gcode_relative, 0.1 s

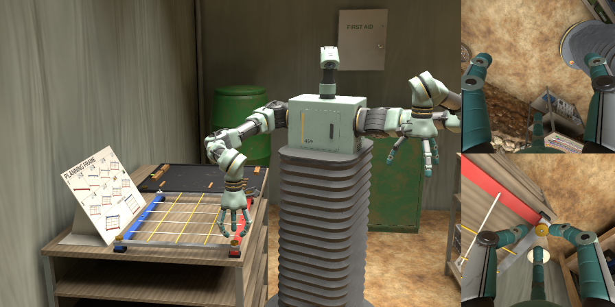R 607 -103 88, 0 0 -100, 85 53 0, 38, tips 0 -27 147, 24 14 147, -24 14 147. L 383 417 327, 0 0 -100, 0 -100 0, 142, tips 0 82 147, 71 -41 147, -71 -41 147. Base. Camera 1870 638 743, -83 -49 -26, -51 86 -2

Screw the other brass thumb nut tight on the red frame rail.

T1 G91 G1 X0.0 Y0.0 Z0.0 A0.0 B0.0 C0.0 S38.3
